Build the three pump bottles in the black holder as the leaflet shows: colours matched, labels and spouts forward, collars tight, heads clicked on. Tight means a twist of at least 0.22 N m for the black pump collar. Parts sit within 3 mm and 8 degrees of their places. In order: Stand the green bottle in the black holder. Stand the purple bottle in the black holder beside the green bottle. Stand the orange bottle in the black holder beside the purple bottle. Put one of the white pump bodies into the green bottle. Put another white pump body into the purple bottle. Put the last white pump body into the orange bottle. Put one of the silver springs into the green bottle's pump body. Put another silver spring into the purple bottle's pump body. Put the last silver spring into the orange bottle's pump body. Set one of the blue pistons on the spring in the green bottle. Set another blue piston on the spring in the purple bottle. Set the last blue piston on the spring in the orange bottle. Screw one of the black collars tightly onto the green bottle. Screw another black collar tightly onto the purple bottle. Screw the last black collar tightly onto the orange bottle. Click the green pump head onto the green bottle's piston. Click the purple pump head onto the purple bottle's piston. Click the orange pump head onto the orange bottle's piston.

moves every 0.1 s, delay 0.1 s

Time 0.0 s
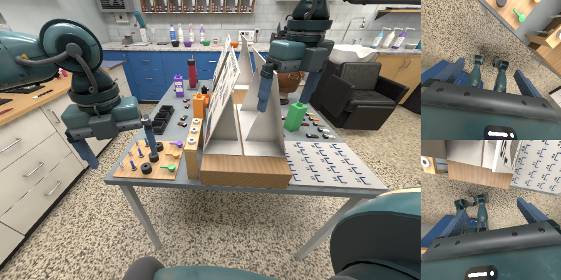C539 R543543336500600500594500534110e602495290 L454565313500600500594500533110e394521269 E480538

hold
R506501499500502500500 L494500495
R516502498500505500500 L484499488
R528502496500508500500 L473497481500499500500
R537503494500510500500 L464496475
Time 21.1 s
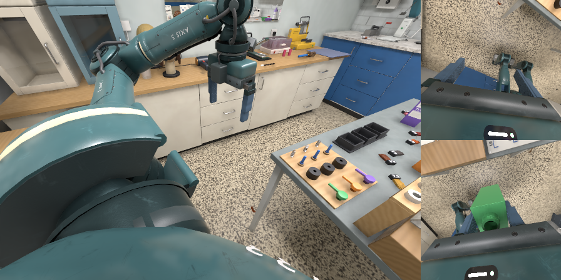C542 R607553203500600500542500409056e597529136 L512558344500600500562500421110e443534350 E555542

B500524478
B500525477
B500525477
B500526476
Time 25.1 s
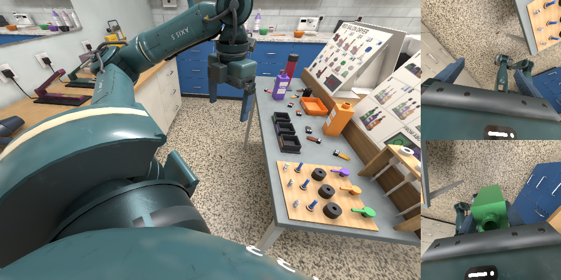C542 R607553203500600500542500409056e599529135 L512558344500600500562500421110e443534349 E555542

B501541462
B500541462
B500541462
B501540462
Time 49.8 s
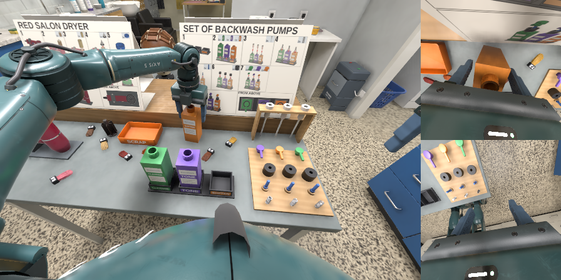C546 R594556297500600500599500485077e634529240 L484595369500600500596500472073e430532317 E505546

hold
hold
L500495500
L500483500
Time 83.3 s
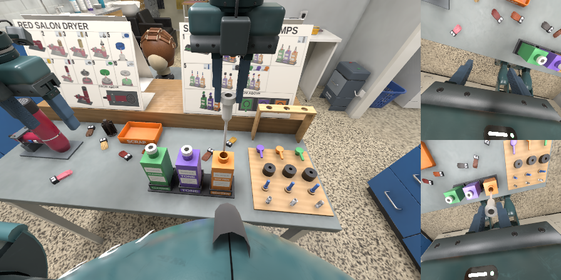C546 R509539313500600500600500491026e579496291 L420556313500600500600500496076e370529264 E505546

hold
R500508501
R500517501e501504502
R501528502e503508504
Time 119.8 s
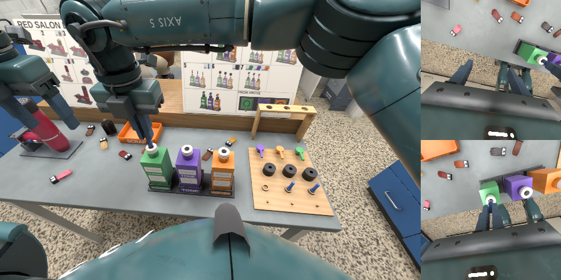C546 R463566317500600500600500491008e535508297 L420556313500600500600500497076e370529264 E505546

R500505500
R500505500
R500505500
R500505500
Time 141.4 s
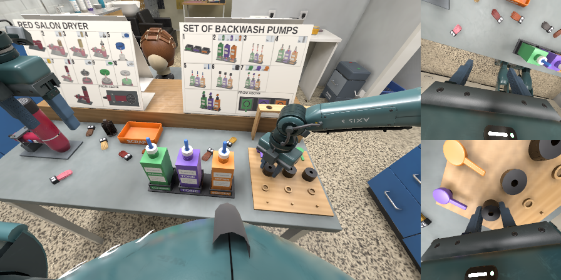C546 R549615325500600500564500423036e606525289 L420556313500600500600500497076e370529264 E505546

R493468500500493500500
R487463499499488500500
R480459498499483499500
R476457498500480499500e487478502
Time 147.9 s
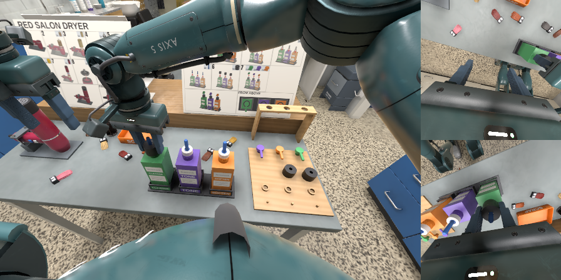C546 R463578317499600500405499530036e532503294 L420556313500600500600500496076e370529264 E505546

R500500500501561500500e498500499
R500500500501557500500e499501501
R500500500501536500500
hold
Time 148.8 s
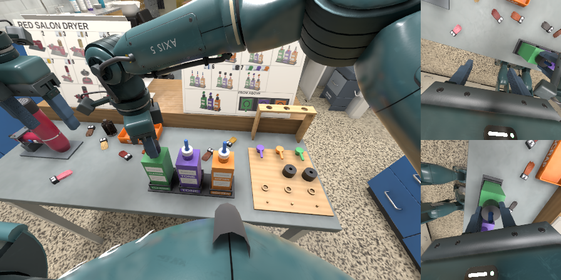C546 R463578317500600499463501593036e531504294 L420556313500600500600500496076e370529264 E505546

hold
R500500500501496500500
R500500500500475499500
R500500499499453499500
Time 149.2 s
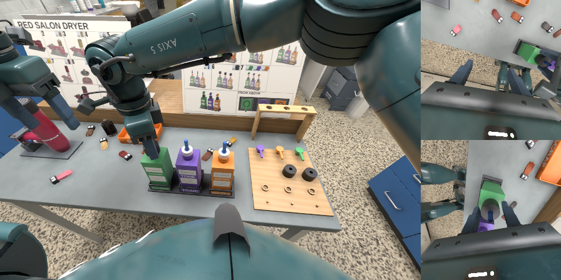C546 R463578317500600500461500592047e532503294 L420556313500600500600500497076e370529264 E505546

R499500499499442500500
R499500500499440500500
R500501500500439499500
R500501500500440499500
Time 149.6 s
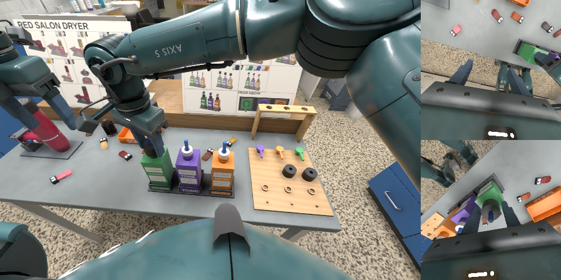C546 R463578317500600500407500538047e534508297 L420556313500600500600500497076e370529264 E505546

R500500499499440499500
R499500500499440500500
R499500500499440500500
R500500499499439499500
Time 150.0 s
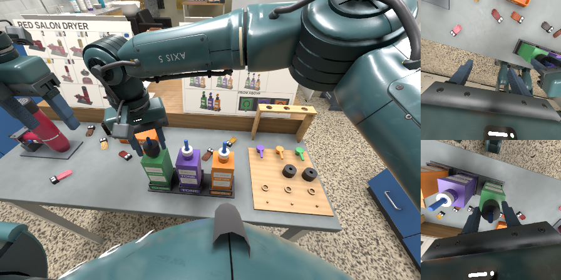C546 R463578317500600500412500452047e535513300 L420556313500600500600500497076e370529264 E505546

R500500499499439499500
R500500500499440499500
R499500500499440500500
R500500500499440500500
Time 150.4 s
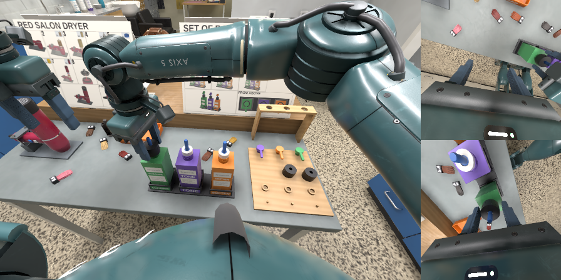C546 R463578317500600500483500402047e536518301 L420556313500600500600500497076e370529264 E505546

R500500500500439500500
R500500500500439499500
R500500500499440499500
R500500500499440499500
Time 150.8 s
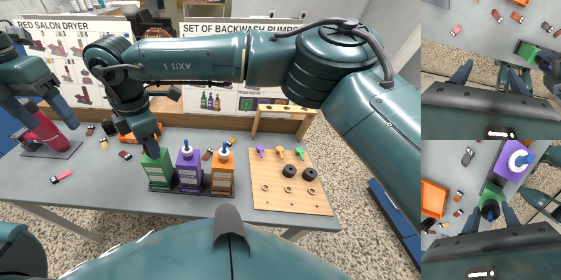C546 R463578317500600500566500425047e536521302 L420556313500600500600500497076e370529264 E505546

R500500500499439500500
R500501499499439500500
R500500500500440499500
R500500500500444499473
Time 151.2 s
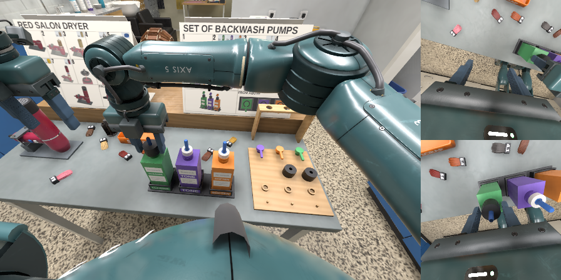C546 R463578317500600500600500504047e537524303 L420556313500600500600500497076e370529264 E505546

R499500500499464499500
R499500500500487500500
R500500500500498500500
R500500500500504500500
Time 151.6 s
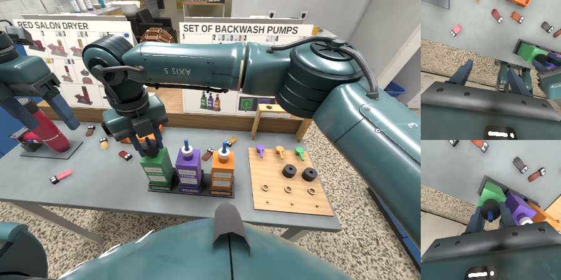C546 R463578317500600500583500555036e536526303 L420556313500600500600500497076e370529264 E505546

R500500500500525500500
R500500500501547500500
R500500500501558501500
R500500500501560501500e501491498
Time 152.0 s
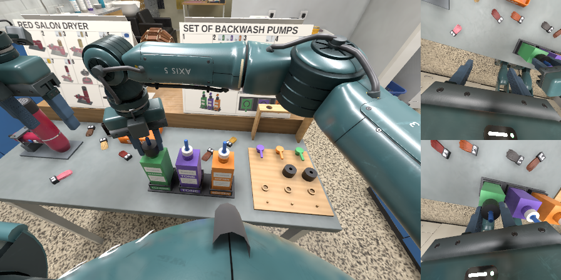C546 R463578317500600500597500523036e536525303 L420556313500600500600500497076e370529264 E505546

R500500501501560501500
R500500501501560500500
R500500501501560500500
R501500500502561500500
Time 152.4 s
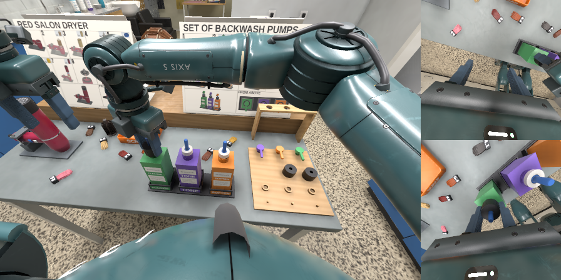C546 R463578317500600499580499439036e536522302 L420556313500600500600500497076e370529264 E505546

R501500500502561500500
R501500501502560500500
R501500501501560500500
R500500501501561500500
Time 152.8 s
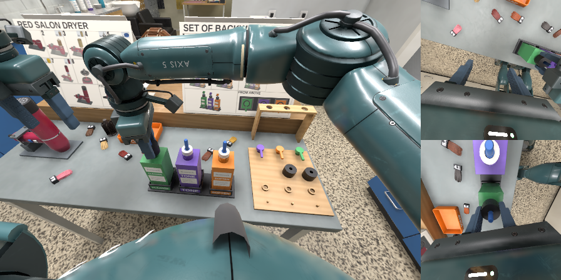C546 R463578317500600499514499401036e536519302 L420556313500600500600500497076e370529264 E505546

R501500501502560500500
R501500501502560500500e498487495
R501500501502561500500
R501500501501561499500
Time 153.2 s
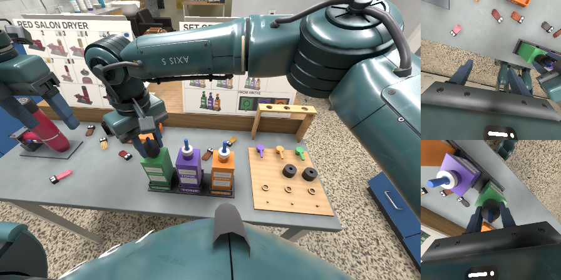C546 R463578317499600499424499435036e536515300 L420556313500600500600500496076e370529264 E505546

R501500501501560499500
R501500501502560499500
R501500500502560499500
R501500500501560499500
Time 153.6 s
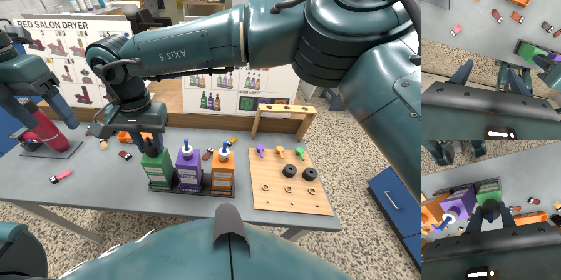C546 R463578317499600500402499518036e535510298 L420555313500600500600500497076e370529264 E505546

R501500500501560500500
R501500500501556500500e493486491
R501500500500536500500
hold
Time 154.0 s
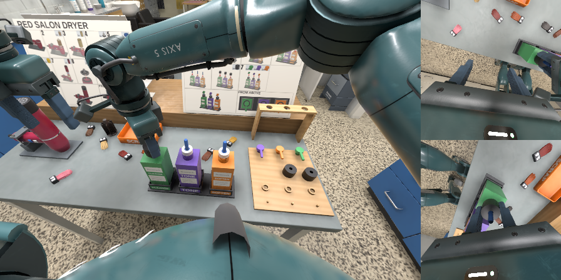C546 R463578317499600500442500581036e533505295 L420555313500600500600500497076e370529264 E505546

R500500501500502499500
hold
hold
R500500500501500500511
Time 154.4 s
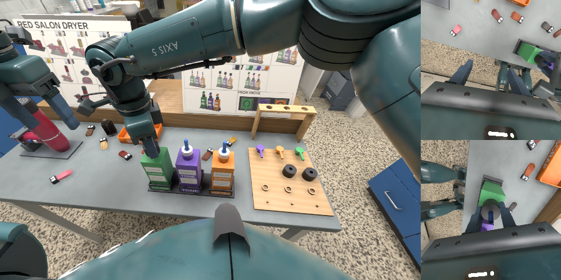C546 R463579317500600499460500592036e532505295 L420556313500600500600500496076e370529264 E505546

hold
hold
hold
R500500500500496500500
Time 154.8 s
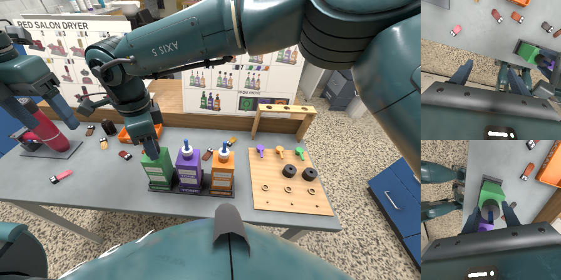C546 R463579317500600500460500592047e532504295 L420556313500600500600500497076e370529264 E505546

R500500500499475499500
R500500499499453499500
R500500500499442499500
R500500500499440500500
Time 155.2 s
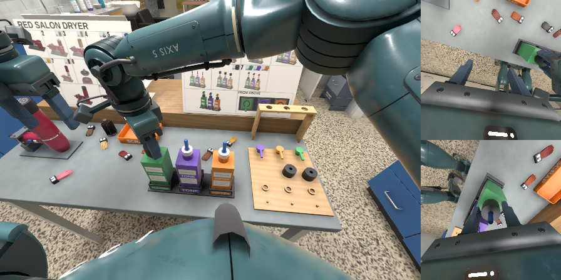C546 R463578317500600500431500573047e533507296 L420556313500600500600500497076e370529264 E505546

R500500500499440500500
R500500499500439500500
R499500500500439499500
R500500500499440499500
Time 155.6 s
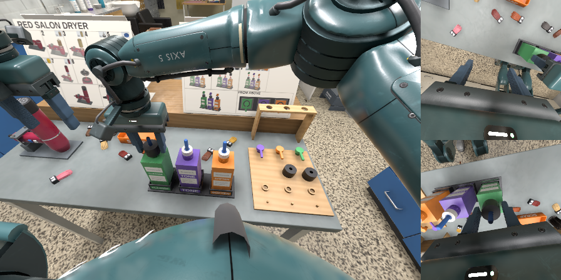C546 R463578317500600500400500492047e535512299 L420556313500600500600500497076e370529264 E505546

R499500499499440499500
R500500500499440500500
R500501499499439500500
R500500500500439500500
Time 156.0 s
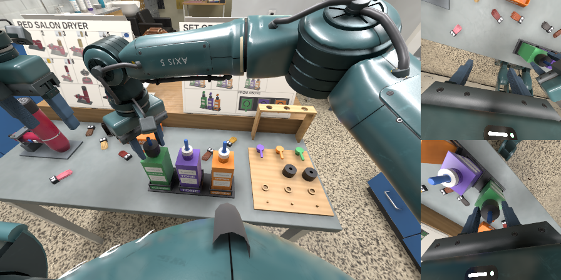C546 R463578317500600500443500418047e536517301 L420556313500600500600500497076e370529264 E505546

R500500500500439499500
R500500500499440499500
R499501500499440499500
R499500500499439500500
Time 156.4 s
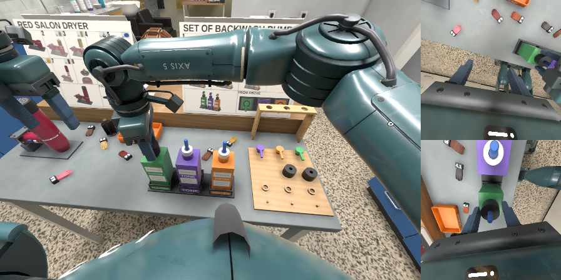C546 R463578317500600500529500404047e536520302 L420556313500600500600500497076e370529264 E505546

R500500500499439500500
R500500500500440499500
R500500500500440499500
R500500499499439499500
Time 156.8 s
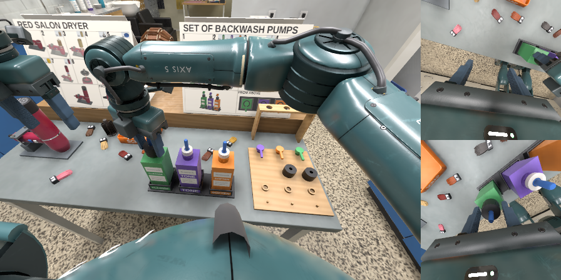C546 R463578317500600500593500463047e536524303 L420556313500600500600500497076e370529264 E505546

R500500500499439499500
R500500500499444499473
R500500500500465500500
R500500500500487500500
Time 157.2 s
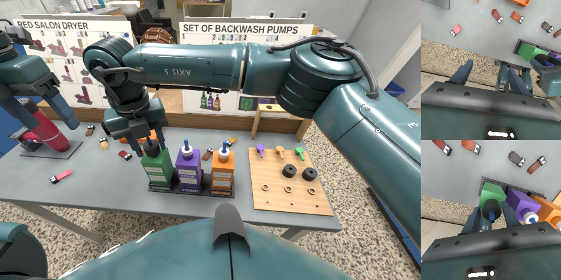C546 R463579317500600500588500547043e536526303 L420556313500600500600500497076e370529264 E505546

hold
R500500500500504500500
R500500500500525500500
R500500500501547500500
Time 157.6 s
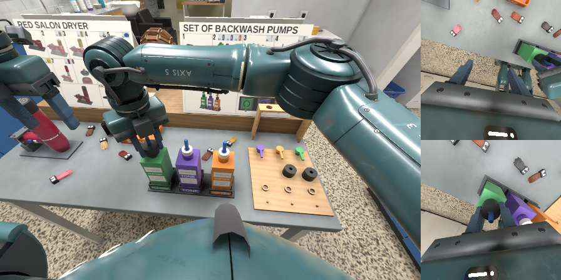C546 R463579317500600500583500555036e537526304 L420556313500600500600500497076e370529264 E505546

R500500500501558500500e500491498
R500500500501560501500
R500500501501561501500
R500500501501561501500
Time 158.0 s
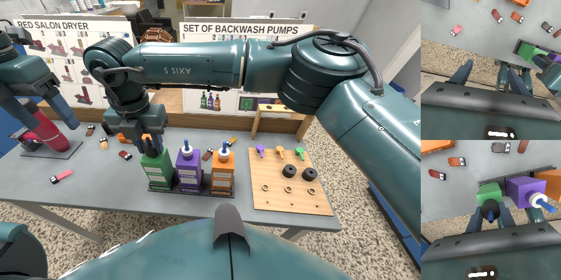C546 R463579317500600500600500493036e536524303 L420556313500600500600500497076e370529264 E505546

R500500501501560500500
R501500501501560500500
R501500501502560500500
R501500501502560500500
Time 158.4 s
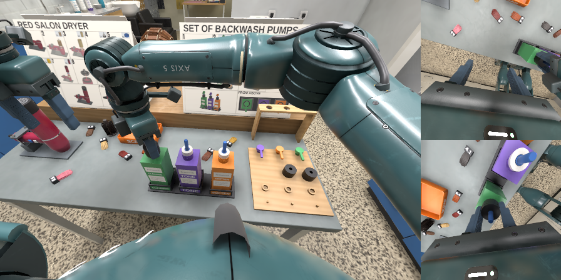C546 R463579317500600499547499412036e536521302 L420556313500600500600500497076e370529264 E505546

R500500500501560500500
R501500501501561500500e498488496
R501500501502561500500
R501500500502560500500
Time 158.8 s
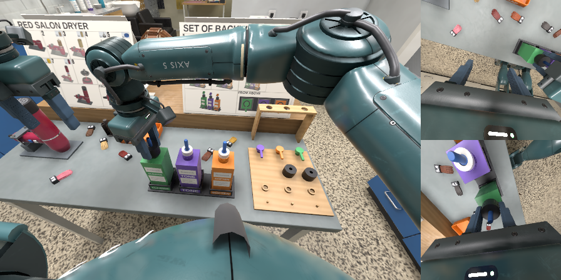C546 R463579317499600499461499408036e536518301 L420556313500600500600500497076e370529264 E505546

R500500500502560500500
R500500501501561500500
R501500501501560500500
R501500501501560500500
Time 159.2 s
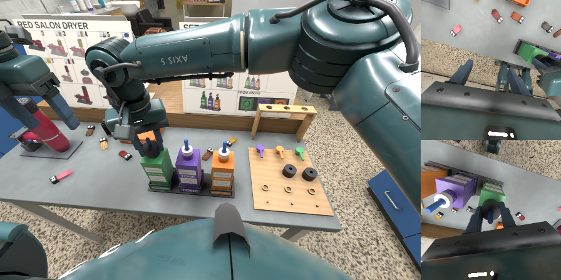C546 R463579317499600499404499472036e535513300 L420556313500600500600500497076e370529264 E505546

R501500501501561499500
R501500501501561499500
R501500501501560499500
R501500500501556499500
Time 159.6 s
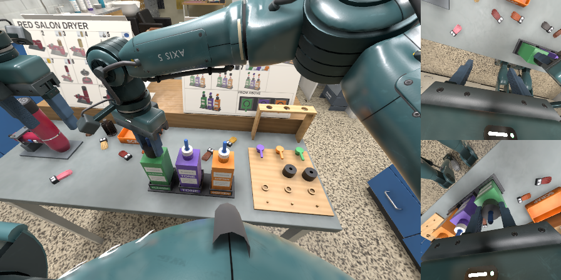C546 R463579317499600499418500557036e534509298 L420556313500600500600500497076e370529264 E505546

R501500500501536499500
hold
hold
hold
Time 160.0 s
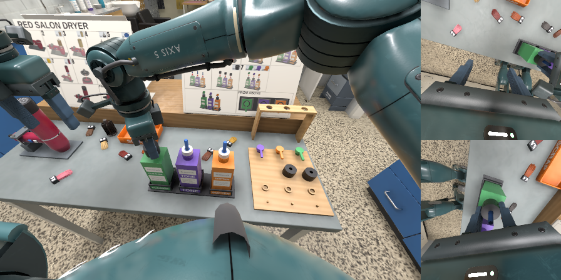C546 R463579317500600499459500591036e533506296 L420556313500600500600500497076e370529264 E505546

R500500500501500499511
hold
hold
R500500500500500500500
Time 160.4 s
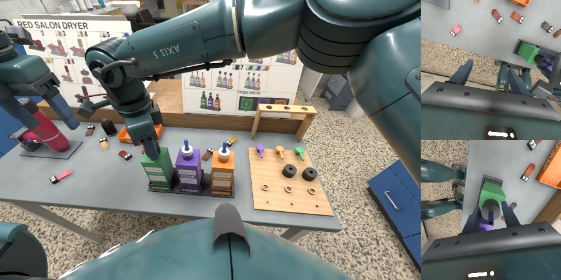C546 R463579317500600500459500591047e532506295 L420556313500600500600500496076e370529264 E505546

R500500500500487500500
R500500500499463500500
R500500500499446499500
R500500500499440499500
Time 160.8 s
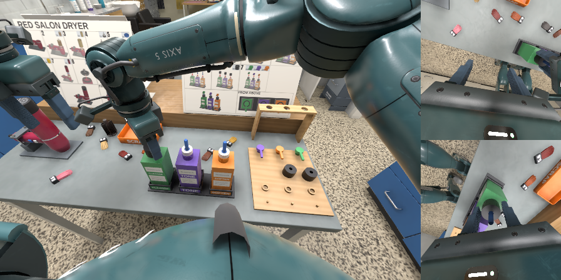C546 R463579317500600500430500572047e533507296 L420556313500600500600500496076e370529264 E505546

R499500499499439500500
R499500500499439500500
R500500500500439500500
R500500500500439499500
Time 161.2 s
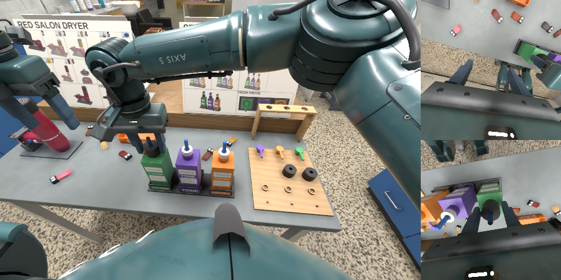C546 R463579317500600500400500490047e535513299 L420556313500600500600500497076e370529264 E505546

R500500499500439499500
R499500499499439499500e501507502
R500500500499440499500
R500500500499440499500
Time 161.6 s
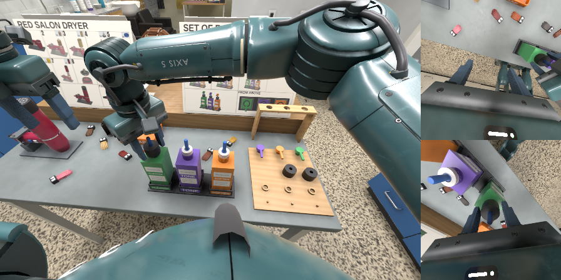C546 R463579317500600500446500416047e536516301 L420556313500600500600500497076e370529264 E505546

R500500500499440500500
R500500500499439500500
R499501500499439500500
R499500500500439499500
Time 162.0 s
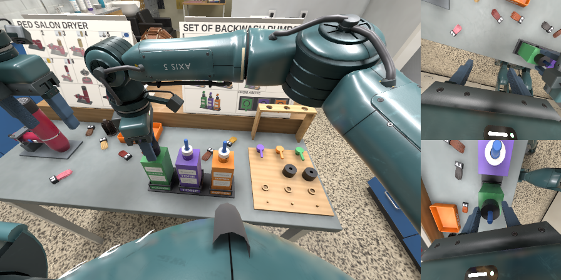C546 R463579317500600500532500405047e536520302 L420555313500600500600500497076e370529264 E505546

R500500500500439499500
R500500499499440499500
R500500500499440499500
R500500500499439499500
